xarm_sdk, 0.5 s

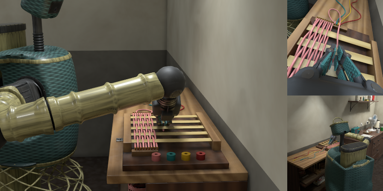R 659 -254 51, -23 66 -72, 94 34 0, 7. Base. Camera 924 -1335 432, -28 92 -26, 96 29 0
arm.set_servo_cartesian([659.2, -254.2, 50.8, 179.6, -44.1, 110.2])
arm.set_gripper_position(54)
base.move(0.0, 0.0, 0.0)

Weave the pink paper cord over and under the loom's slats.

arm.set_servo_cartesian([660.1, -258.8, 59.6, 179.9, -40.2, 110.3])
arm.set_gripper_position(0)
